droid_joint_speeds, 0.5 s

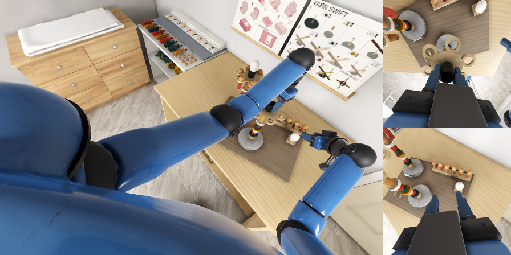R joints 18 15 102 27 -81 -35, 634 -293 243, 66 26 -71, 37 -93 0, 44. L joints -28 61 48 0 -109 -9, 652 -87 324, 0 0 -100, -60 -80 0, 35. Torso joints 743. Base. Camera 93 29 874, 48 23 -85, 43 -90 0

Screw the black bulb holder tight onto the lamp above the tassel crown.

[0.00, 0.00, -0.01, 0.00, 0.00, 0.00, 0.53, 0.00, 0.01, -0.02, 0.00, 0.02, -2.18, 0.71, 0.000, 0.000, 0.000, 0.000]
